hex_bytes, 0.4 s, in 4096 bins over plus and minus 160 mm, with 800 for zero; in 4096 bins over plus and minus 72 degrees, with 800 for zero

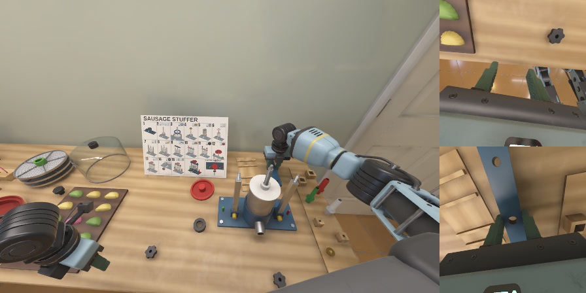R 263 549 494, 0 100 0, 100 0 -3, 34. L -336 486 101, 0 100 -1, 98 0 -19, 54. Base. Head -12 40. Camera 1361, 0 64 77, 100 0 0

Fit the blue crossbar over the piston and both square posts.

73251E4328007F65EAC89800800800800800800819800800800800800
